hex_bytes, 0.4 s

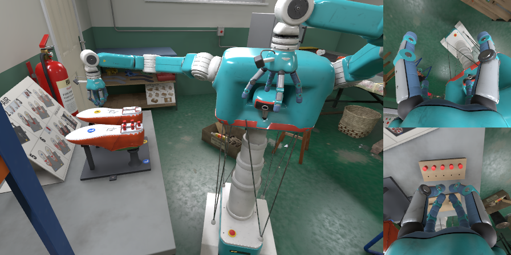R -448 418 938, 0 100 0, 69 0 72, 14, tips 0 -14 123, 14 0 123, 0 14 123, -13 0 123. L 228 209 532, 0 100 0, -99 0 16, 126, tips 0 73 123, 73 0 123, 0 -73 123, -73 0 123. Base. Camera 535, 1 51 86, 100 -2 0

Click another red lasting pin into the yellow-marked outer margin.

A0C83F9CD7F37E675FE33800800800800800800800800800800800800800800800800800800000800800800800800800800800800800800800800800800
